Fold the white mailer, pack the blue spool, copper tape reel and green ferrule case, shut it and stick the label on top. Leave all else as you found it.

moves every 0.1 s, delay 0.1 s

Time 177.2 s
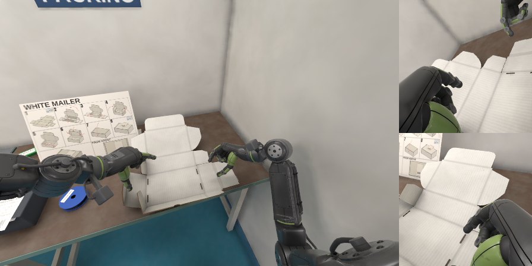C539 R514614340439577479461494592034t515513624i515580625m506544574r490540566l479539560e562629272 L451602328514596523450527417072t515512623i515394623m506457574r490460566l479461559e390514258 E482540

R511515492494510504500e513504473 L517503496485491506500e544475518
R508516492497506502500e508503477 L514503496486491505500e542480515
R504516494499502501500e502503482 L513502496487492504500e538484512
R501516495 L511503497488493504500e536488510
R500511496 L512502497488493505500e532493510
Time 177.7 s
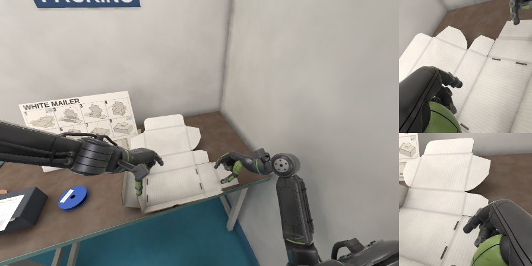C539 R518621337432571482474500597034t515513624i515580625m506544574r490540566l479539560e564631260 L458604325502600497463498407072t515512623i515394623m506457574r490460566l479461559e411502267 E482540

R500505497 L514503497487492505500e518503512
L515503496486492505500e503514515
L516505494484491505500e497523520
L518506494483490506500e499529523
L514504495487493505500e502523518
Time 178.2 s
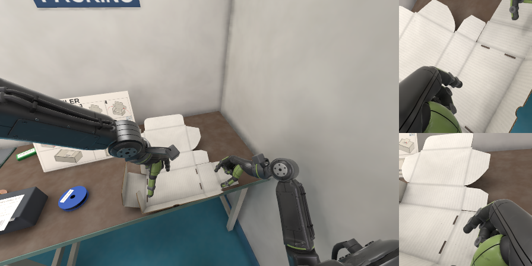C539 R518624336432571482474500597034t515513624i515580625m506544574r490540566l479539560e564631258 L466607323495596472478471407072t515512623i515394623m506457574r490460566l479461559e419505274 E482540

L506501497
hold
hold
hold
L499499499
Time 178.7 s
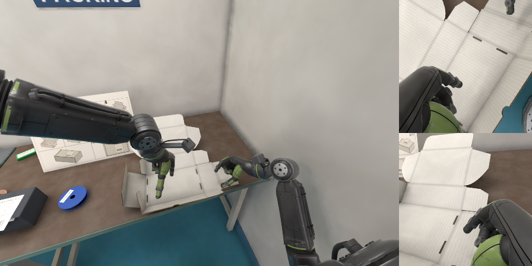C539 R518624336432571482474500597034t515513624i515580625m506544574r490540566l479539560e564631257 L470608321493592460485460410072t515512623i515394623m506457574r490460566l479461559e420511279 E482540

hold
L499499499
hold
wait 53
L504515498500498499500e500513509
L509532498501497499500e500528517
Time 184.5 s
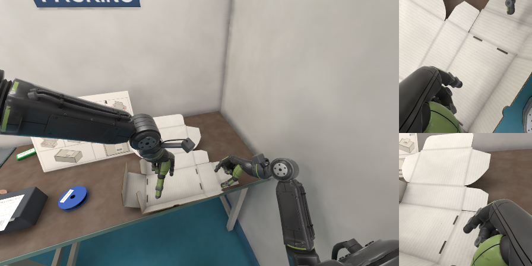C539 R518624336432571482474500597034t515513624i515580625m506544574r490540566l479539560e564631257 L470608321493592460485460410072t515512623i515394623m506457574r490460566l479461559e420511279 E482540

L511542498501497499500e498539520
L509542499501497500500e495544519
L505537498501498500500e493541514
L502528498e493531508
L499515498e496518504
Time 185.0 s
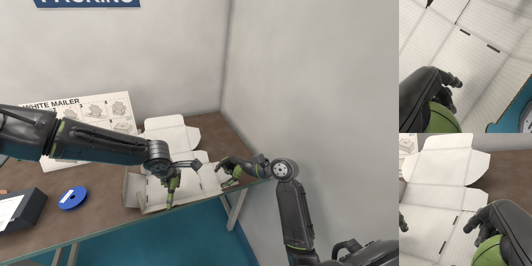C540 R518624336432571482474500597034t515513624i515580625m506544574r490540566l479539560e564631257 L474628321496592461490461409072t515512623i515394623m506457574r490460566l479461559e418530287 E482540

L499504499
hold
hold
hold
hold
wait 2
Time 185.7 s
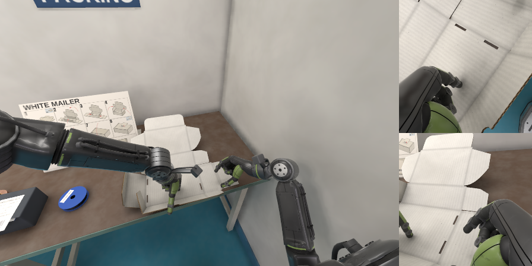C539 R518625336432571482474500597034t515513624i515580625m506544574r490540566l479539560e564631257 L474633321496592461490461408072t515512623i515394623m506457574r490460566l479461559e417535289 E482540

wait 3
L500501499
L500503499
L499505498
L499508498
L499510497i501498500
L498511497
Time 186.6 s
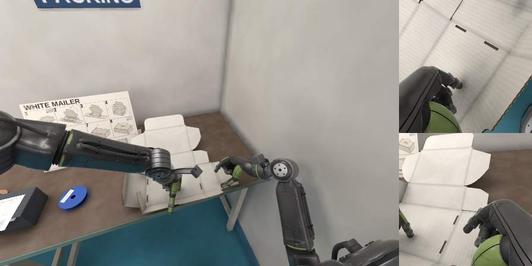C539 R518624336432571482474500597034t515513624i515580625m506544574r490540566l479539560e564631258 L474633322496593464490463408070t515512623i514397624m506457574r490460566l479461559e417536290 E482540

L496511497497505501500i502495499
L494511497497512501500i503494498
L493511498496515501500i503493498
L493512498494515501500i503492497
L493512499492514502500i504491497
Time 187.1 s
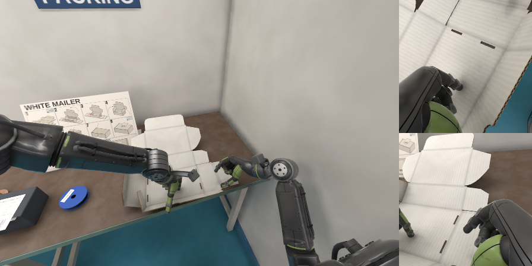C539 R518624336432571482474500597034t515513624i515580625m506544574r490540566l479539560e564631258 L473634324491594467475465410071t517514622i513399625m506457574r490460566l479461559e415537289 E482540

L493512500490515504500t498497501i505490497
L493512501491516504500t497497501
L493514499493517503500t496496501i505489496
L492515499494517502500i505488495
L491515499494517502500t493494501i505487495
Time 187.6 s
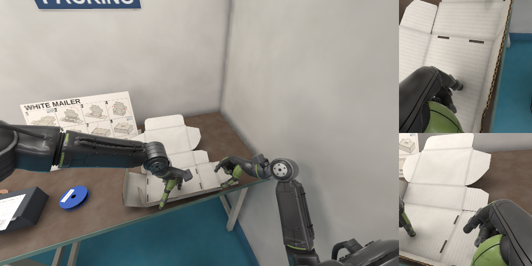C539 R518624336432571482474500597034t515513624i515580625m506544574r490540566l479539560e564631259 L470633325479592466455460420073t519516622i514398625m506457574r490460566l479461559e414540290 E482540

L491514499495517502500t493493502i505487495
L492514499495516503500t495495501
L494514499495514504500i504488495
L495515499495512504500
L495515498495508504500t496498500i503489496
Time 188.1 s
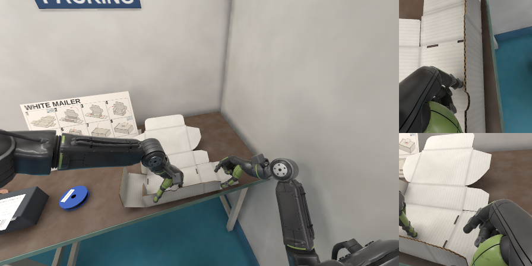C539 R518624336432571482474500597034t515513624i515580625m506544574r490540566l479539560e564631259 L468633327471592473435460435070t515510623i516395624m506457574r490460566l479461559e411544289 E482540

L494514498t494498500
hold
Lt492499499i502493497
Lt492500499
Lt491500499i501494498
Lt492500499
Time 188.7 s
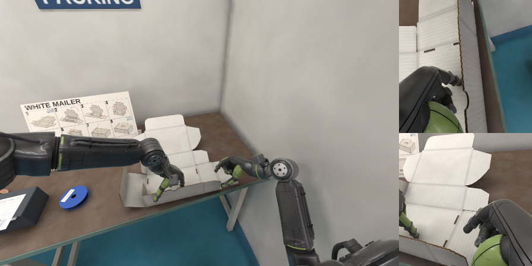C539 R518624336432571482474500597034t515513624i515580625m506544574r490540566l479539560e564631259 L468633328470592475431461439070t517509623i517391623m506457574r490460566l479461559e410545289 E482540

Lt492498499i501495498
Lt492497500i501495498
Lt490497499i500496498
hold
Li501497498
